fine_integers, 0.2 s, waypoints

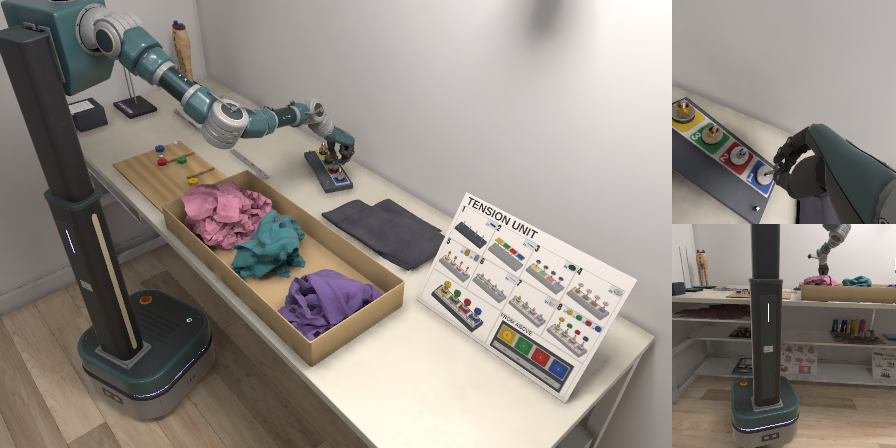R 470 -573 898, 0 0 -100, 79 -61 0, 2, tips 15 38 124, 25 59 126, 6 52 124, -10 43 56, -22 41 51. Base. Camera -909 -1329 1827, 70 39 -60, 49 -87 0
47009,-57268,89754,-28189,-13829,73,244,1466,3817,12404,2475,5900,12614,634,5223,12387,-1025,4295,5617,-2187,4148,5067,0,0,0

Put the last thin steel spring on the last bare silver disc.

46859,-57315,89185,-28188,-13826,70,0,1685,4785,12096,2308,5077,12381,630,4985,12299,-1059,4242,5582,-2148,4147,5060,7,-4,1
